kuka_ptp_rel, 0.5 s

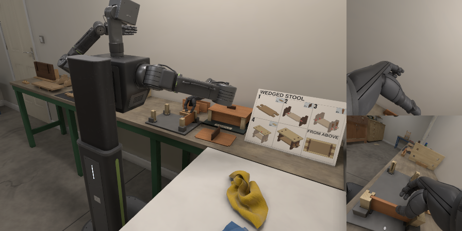R joints 64 61 -77 103 115 -64 -44, 423 -181 110, -28 9 -96, 18 98 4, 22, tips 12 22 104, 20 56 105, 5 57 105, -8 34 53, -19 33 47. L joints 35 80 12 126 91 -49 105, 436 251 564, 38 -92 -9, -92 -39 1, 81, tips 13 10 103, 18 -89 104, 3 -89 105, -11 -90 102, -24 -88 86. Torso joints 724. Base. Camera -702 -812 617, 77 51 -39, 55 -83 0

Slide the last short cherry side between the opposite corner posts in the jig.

R: PTP_REL {A1 0.47, A2 -2.87, A3 0.51, A4 -2.05, A5 -6.70, A6 12.25, A7 18.01}
R: GRIP(22.0)
R: SET_ring({ring_x 0.1, ring_y -0.3, ring_z 1.8})
R: SET_little({little_x 0.5, little_y -0.3, little_z 1.9})
L: PTP_REL {A1 -0.04, A2 -0.04, A3 0.11, A4 0.04, A5 -0.01, A6 -0.07, A7 0.03}
